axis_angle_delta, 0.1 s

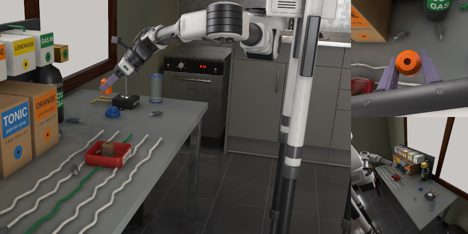R 741 102 170, 69 11 -71, 16 -99 1, 35. Base. Camera 270 1542 547, 15 -94 -30, -98 -17 4

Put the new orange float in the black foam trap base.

position: 0.6 -6.0 1.1; rotation: 0.00 0.00 -1.00 6.5; gripper: 2.7
base: 0.0 0.0 0.0
